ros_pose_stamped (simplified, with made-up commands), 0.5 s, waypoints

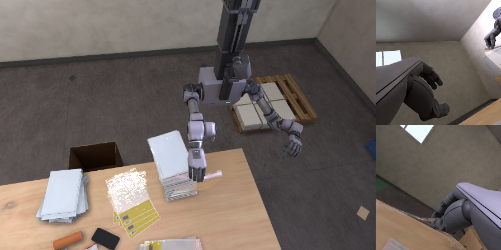R 749 -310 623, 50 -4 -86, 86 -7 50, 0, tips 14 37 125, 21 50 126, 5 49 126, -11 47 122, -28 49 110. L 590 243 438, 63 -63 -45, -49 12 -86, 40, tips 15 -19 124, 23 -74 126, 5 -75 125, -13 -75 122, -34 -75 109. Base. Camera 1147 -489 1608, -57 14 -81, 16 99 6
right_pose: {position: {x: 0.7491, y: -0.3097, z: 0.6229}, orientation: {x: 0.711, y: 0.653, z: 0.178, w: 0.192}}
right_gripper: {position: 0.0000}
right_thumb: {thumb_x: 0.0142, thumb_y: 0.0373, thumb_z: 0.1254}
right_index: {index_x: 0.0207, index_y: 0.0502, index_z: 0.1256}
right_middle: {middle_x: 0.0050, middle_y: 0.0493, middle_z: 0.1261}
right_ring: {ring_x: -0.0108, ring_y: 0.0472, ring_z: 0.1220}
right_little: {little_x: -0.0284, little_y: 0.0485, little_z: 0.1095}
left_pose: {position: {x: 0.5902, y: 0.2433, z: 0.4384}, orientation: {x: -0.426, y: 0.736, z: -0.508, w: 0.136}}
left_gripper: {position: 0.0403}
left_thumb: {thumb_x: 0.0151, thumb_y: -0.0190, thumb_z: 0.1241}
left_index: {index_x: 0.0229, index_y: -0.0740, index_z: 0.1258}
left_middle: {middle_x: 0.0050, middle_y: -0.0747, middle_z: 0.1253}
left_ring: {ring_x: -0.0133, ring_y: -0.0750, ring_z: 0.1217}
left_little: {little_x: -0.0339, little_y: -0.0750, little_z: 0.1092}
base: {forward: 0.0000, left: 0.0000, turn_left: 0.000}

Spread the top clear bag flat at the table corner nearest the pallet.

right_pose: {position: {x: 0.7482, y: -0.3108, z: 0.6225}, orientation: {x: 0.711, y: 0.653, z: 0.177, w: 0.192}}
right_thumb: {thumb_x: 0.0156, thumb_y: 0.0458, thumb_z: 0.1227}
right_index: {index_x: 0.0207, index_y: 0.0450, index_z: 0.1238}
right_middle: {middle_x: 0.0050, middle_y: 0.0468, middle_z: 0.1245}
right_ring: {ring_x: -0.0103, ring_y: 0.0472, ring_z: 0.1220}
right_little: {little_x: -0.0284, little_y: 0.0488, little_z: 0.1095}
left_pose: {position: {x: 0.5891, y: 0.2421, z: 0.4373}, orientation: {x: -0.426, y: 0.736, z: -0.508, w: 0.135}}
left_gripper: {position: 0.0409}
left_thumb: {thumb_x: 0.0152, thumb_y: -0.0190, thumb_z: 0.1241}
left_index: {index_x: 0.0230, index_y: -0.0741, index_z: 0.1258}
left_middle: {middle_x: 0.0050, middle_y: -0.0746, middle_z: 0.1253}
left_ring: {ring_x: -0.0134, ring_y: -0.0748, ring_z: 0.1217}
left_little: {little_x: -0.0341, little_y: -0.0747, little_z: 0.1093}
base: {forward: 0.0601, left: 0.1337, turn_left: 0.016}
